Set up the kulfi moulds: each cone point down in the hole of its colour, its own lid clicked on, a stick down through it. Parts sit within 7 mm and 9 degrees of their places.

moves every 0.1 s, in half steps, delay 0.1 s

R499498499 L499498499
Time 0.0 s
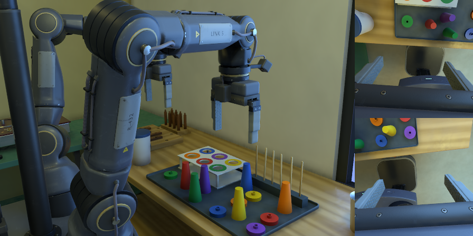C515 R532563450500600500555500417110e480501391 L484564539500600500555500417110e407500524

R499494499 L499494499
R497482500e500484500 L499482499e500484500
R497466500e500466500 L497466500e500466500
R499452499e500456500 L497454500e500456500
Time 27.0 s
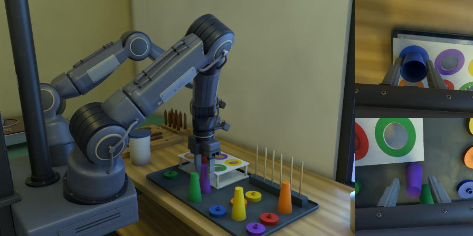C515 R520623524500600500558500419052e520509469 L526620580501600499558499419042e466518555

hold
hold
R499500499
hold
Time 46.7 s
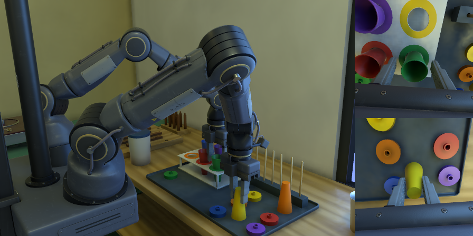C515 R541624483500600500558500419029e524514426 L532620540500600500558500419062e469515531

R497498500499500499496
hold
hold
hold
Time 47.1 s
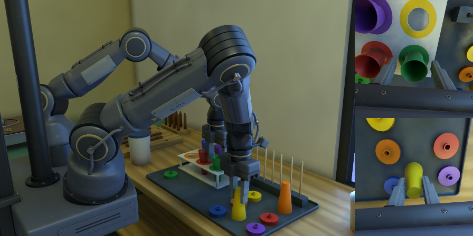C515 R541624483500600499558499419029e524513427 L532620540500600500558500419062e469515531

hold
hold
hold
R499482501 L497482500
R496464504504500501500e488488484 L497466500497500497500
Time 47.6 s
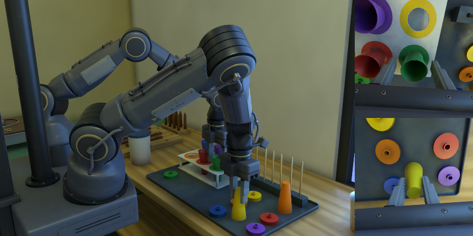C515 R541623483500600499558499419029e524513427 L532619540500600500558500419062e469515531

R489446512512500508500e480486468 L490446499490500491500
R484438520519500515500e479488461 L484440496482500487500e462448530
R480450528526500519500 L481452497475500483500e458452546
R480470531529500521500 L480472498472500480500
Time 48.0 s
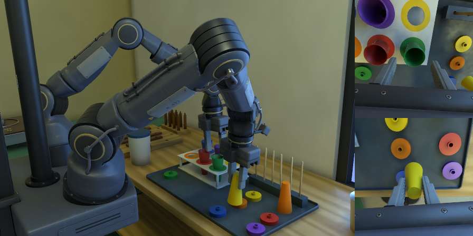C515 R539612486493599510558512419029e520510421 L530608539507599490558488419062e463506535

R480478533531500523500 L480482498471500479500
R479476535531500523500 L479480497469500477500
R477476533531500520500 L479478497469500477500
R476474532531500520500 L479478497469500480500
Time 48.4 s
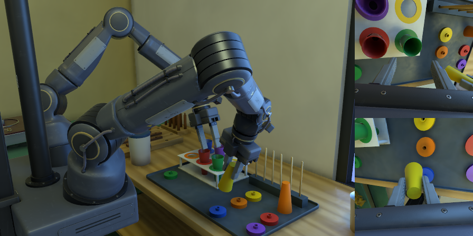C515 R535607493477592532553540425029e519515412 L526604538523592469553461425062e454500550

R479474532531500523500 L479478497469500480500
R480474531531500523500e511562467 L479478497469500477500
R479474529531500523500 L476478497469500477500
R479472532532500521500 L476476497469500480500
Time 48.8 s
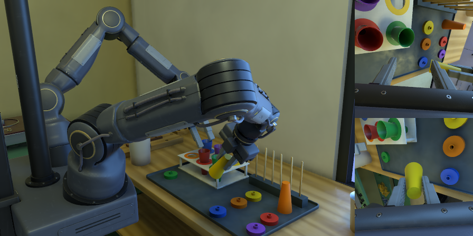C515 R531601500463577552545564437029e521526405 L522599537537578449545437437062e444500567

R479472532532500521500 L477476498469500480500
R479472529531500523500 L477476498469500477500
R479470529529500521500 L476476500469500477500
R480470531529500521500 L476474500469502477500
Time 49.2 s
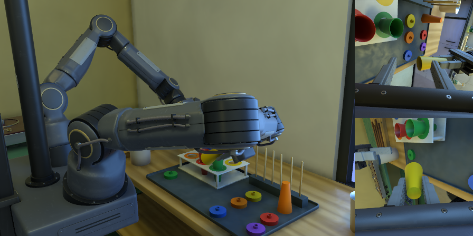C515 R527595507452556568532583455029e522539400 L518594537548558434534418453062e434506584

R481472529531500523500 L476474500469502477500
R483470528532500521500e504582496 L476476500469500477500e477534533
R481470526531500520500 L476474500471500479500e464556545
R483470525529500521500 L476472500471500479500e454574556
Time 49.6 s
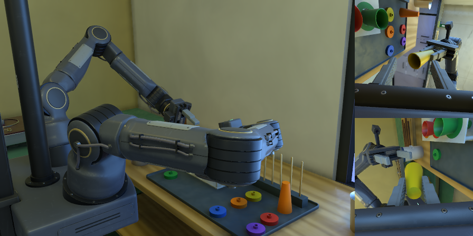C515 R523589513445530578518595476029e523554398 L513589537555533423519405473062e425516596

R481470526529500521500 L473474505469500477500
R483472525528500520500 L479476497471500479500
R481480526520500516500 L497480473477500484500
R481488523512500508500 L521486451485502489500
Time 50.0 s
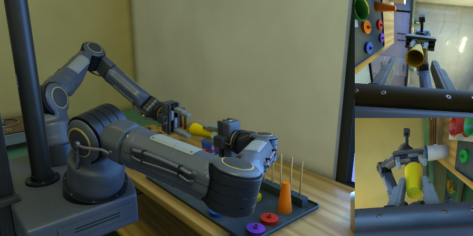C515 R520583519442504581503600496029e523570399 L509584537559506419504400495062e416531606

R486496515 L526492451491502495500
L521498465
R497498500 L509498481
L501498493
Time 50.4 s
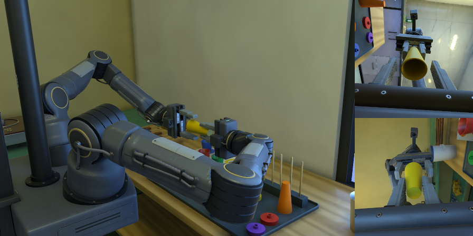C515 R518582522442500581500600500029e524574401 L514582528558500418500400501062e422539607

hold
hold
L497500500500500500476
hold
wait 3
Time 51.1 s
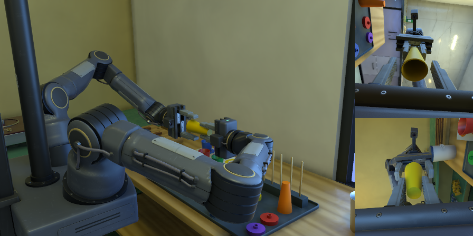C515 R518582522442501581501600500029e524574401 L514582527558500419500400500062e422539607

hold
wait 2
R497498500500500500524 L497498500501500499496
hold
hold
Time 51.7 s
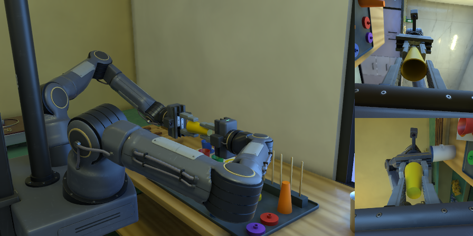C515 R518582522442501581501600499029e524573401 L514582527558500419500400500042e422539607

hold
hold
hold
R502498491 L495500506
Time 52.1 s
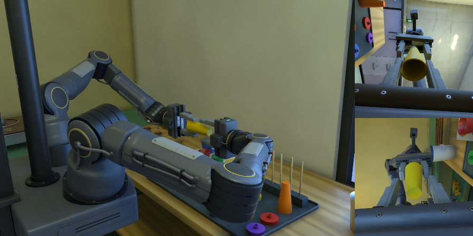C515 R518582522442501581501600499053e524573401 L514582527558500419500400500042e422539607

R512498478 L485500519501500501500
R527502468496500496500 L487502529507500507500
R541508459487500491500 L503506527518500513500
R545514463478500485500e502452491 L519510520526500519500
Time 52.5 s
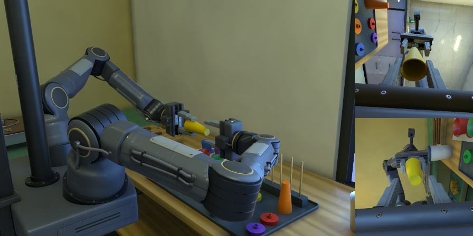C515 R523583516442504581503600497053e523571399 L512583532558505419503400496042e420536606

R544520473472500480500 L527512514529500521500
R542520481469500477500 L530512512531500523500
R540520483469500477500 L532512513532500521500
R540522483469500477500 L529510513531500520500
